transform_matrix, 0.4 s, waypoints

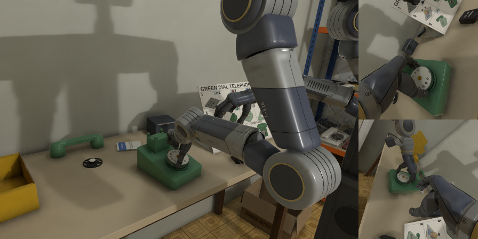R 330 -42 192, 30 20 -93, 36 88 30, 63, tips 14 7 125, 24 85 125, 6 86 126, -9 40 66, -21 39 59. L 376 138 83, 28 5 -96, -78 59 -20, 71, tips 15 -3 125, 24 -89 126, 6 -90 125, -10 -43 56, -22 -41 51. Base. Camera -219 594 489, 75 -57 -34, -59 -81 5
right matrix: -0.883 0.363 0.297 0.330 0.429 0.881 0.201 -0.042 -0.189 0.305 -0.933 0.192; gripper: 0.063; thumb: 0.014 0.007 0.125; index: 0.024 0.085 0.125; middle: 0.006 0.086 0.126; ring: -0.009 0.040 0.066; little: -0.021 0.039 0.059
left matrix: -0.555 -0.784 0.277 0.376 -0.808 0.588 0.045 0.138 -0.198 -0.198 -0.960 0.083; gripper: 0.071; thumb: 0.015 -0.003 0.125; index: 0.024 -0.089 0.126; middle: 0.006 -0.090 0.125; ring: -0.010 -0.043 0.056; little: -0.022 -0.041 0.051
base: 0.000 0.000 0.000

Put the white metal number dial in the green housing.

right matrix: -0.883 0.362 0.298 0.330 0.429 0.881 0.200 -0.042 -0.190 0.305 -0.933 0.192; thumb: 0.015 0.007 0.125; index: 0.024 0.086 0.125; ring: -0.010 0.040 0.066; little: -0.021 0.040 0.060
left matrix: -0.555 -0.784 0.278 0.374 -0.808 0.588 0.045 0.137 -0.199 -0.200 -0.959 0.083; gripper: 0.056; thumb: 0.016 -0.026 0.124; index: 0.022 -0.078 0.126; middle: 0.006 -0.078 0.124; ring: -0.010 -0.042 0.056; little: -0.022 -0.042 0.051
